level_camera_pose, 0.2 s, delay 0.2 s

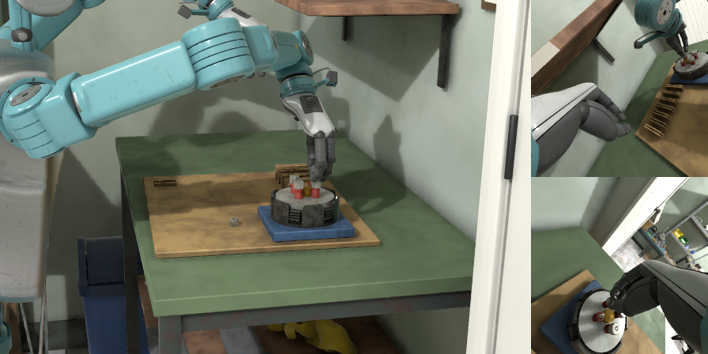R 95 445 1485, 0 100 1, 33 1 -94, 4, tips 15 37 125, 24 56 125, 6 55 124. L -16 325 1814, 17 98 -5, -95 18 27, 1, tips 16 -35 124, 16 -59 125, 7 -43 74. Base. Camera 561, 0 29 96, 100 -1 0
R524611621500600501533501406004t500500500i500500500m500500500 L496581703517598495405518527001t500500500i500500500m500500500 B500500500

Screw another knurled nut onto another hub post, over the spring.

R524613621500600500523500403007t500500499i500501500m501506504 L496582703517598495405517527001t500501500
